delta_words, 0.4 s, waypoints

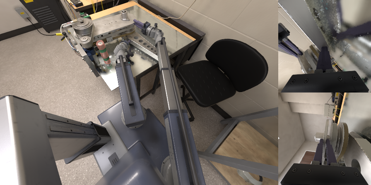R -33 418 854, -78 -10 62, -8 100 6, 10. L -86 526 758, 20 35 91, -56 81 -19, 0. Camera 1283, 0 89 45, 100 0 0

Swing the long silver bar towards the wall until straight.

R up 2 tipaway 0 close 10 L right 33 away 25 tipaway 0 open 1
